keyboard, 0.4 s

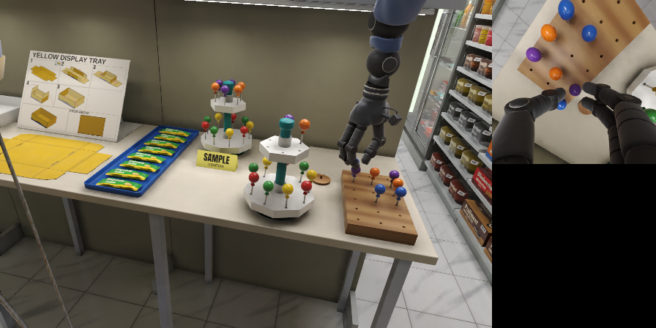R 337 390 807, 0 100 0, -90 0 -44, 28, tips 0 -26 176, 15 24 178, -15 24 178. Base. Camera 464, 2 46 89, 100 -5 0

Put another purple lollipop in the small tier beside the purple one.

> f22 w1 x2 thumb 0 2 0 index 0 -1 0 middle 0 -2 -1
